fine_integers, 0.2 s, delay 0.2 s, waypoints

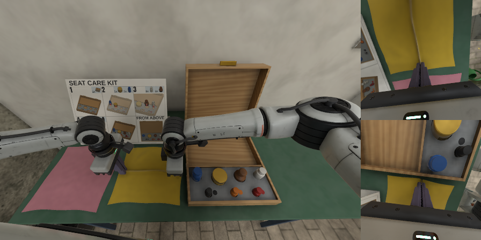R 358 59 14, 0 0 -100, -99 -14 0, 2. L 332 275 14, 0 0 -100, -99 -13 0, 2. Base. Head 8 46. Camera 149 11 537, 69 10 -72, 14 -99 0
35841,5869,1356,23709,-20608,-45,220,33205,27514,1358,-23596,20680,-12,219,0,0,0,1451,8044

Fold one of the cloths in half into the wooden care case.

35931,5867,5620,23585,-20705,97,39,33202,27495,5731,-23652,20702,-17,0,1,-1,-5,1439,8044
